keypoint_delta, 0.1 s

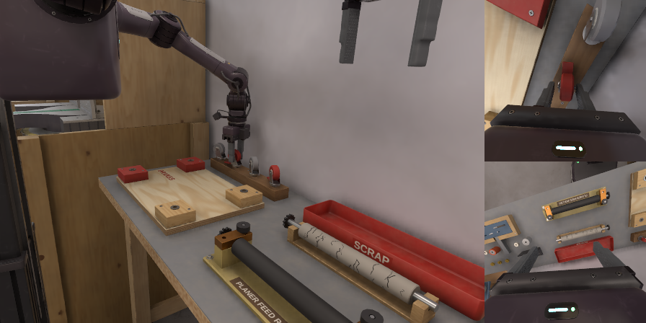R 181 -9 462, 0 100 0, -42 0 91, 110. L -13 351 1174, -1 100 -1, 58 1 82, 42. Base. Camera 1285, 1 30 95, 100 -3 0

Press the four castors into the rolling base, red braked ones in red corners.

R500500500 L500511501500500500500500500 B500500500
